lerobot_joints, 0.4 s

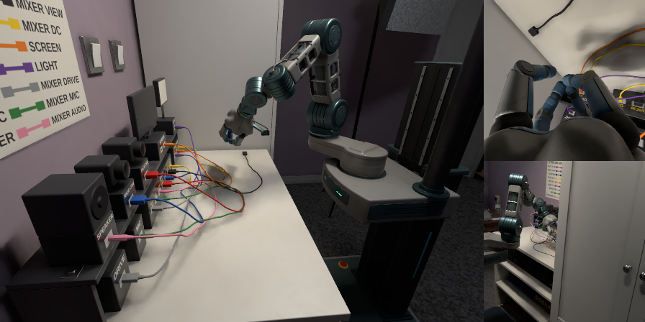R joints 59 -93 14 122 55 37 -23, 498 -187 129, 26 -61 -75, 94 33 6, 27, tips 0 -33 157, 9 0 156, 0 14 159, -8 0 156. Torso joints 542. Base. Camera 553 721 430, -10 -91 -40, -99 10 1
{"j1.pos": 59.4, "j2.pos": -92.9, "j3.pos": 13.7, "j4.pos": 121.7, "j5.pos": 55.4, "j6.pos": 37.5, "j7.pos": -22.8, "grip.pos": 17, "thumb_x.pos": 0.0, "thumb_y.pos": -32.7, "thumb_z.pos": 157.3, "index_x.pos": 8.5, "index_y.pos": 0.0, "index_z.pos": 156.3, "middle_x.pos": 0.0, "middle_y.pos": 13.7, "middle_z.pos": 159.4, "ring_x.pos": -8.1, "ring_y.pos": 0.0, "ring_z.pos": 156.1, "t1.pos": 542.0, "forward.pos": 0.0, "left.pos": 0.0, "turn_left.pos": 0.0}

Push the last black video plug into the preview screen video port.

{"j1.pos": 68.1, "j2.pos": -88.7, "j3.pos": 19.1, "j4.pos": 119.0, "j5.pos": 55.5, "j6.pos": 38.3, "j7.pos": -18.0, "grip.pos": 8, "thumb_x.pos": 0.0, "thumb_y.pos": -32.5, "thumb_z.pos": 157.3, "index_x.pos": 5.7, "index_y.pos": 0.0, "index_z.pos": 154.8, "middle_x.pos": 0.0, "middle_y.pos": 9.8, "middle_z.pos": 157.2, "ring_x.pos": -5.0, "ring_y.pos": 0.0, "ring_z.pos": 154.2, "t1.pos": 542.4, "forward.pos": 0.2, "left.pos": 0.0, "turn_left.pos": 0.0}
